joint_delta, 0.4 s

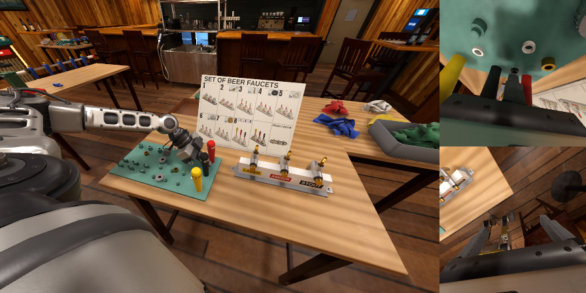R joints 119 61 -89 107 112 -110 50, 377 -281 311, 0 0 -100, 0 -100 0, 110. L joints 64 84 -89 108 114 -42 120, 394 299 32, 25 -56 -79, 91 42 0, 0. Torso joints 461. Base. Head 34 42. Camera 109 47 461, 61 42 -67, 57 -82 0

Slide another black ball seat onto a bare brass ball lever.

L496490498495494508504500 B500500500 E499500
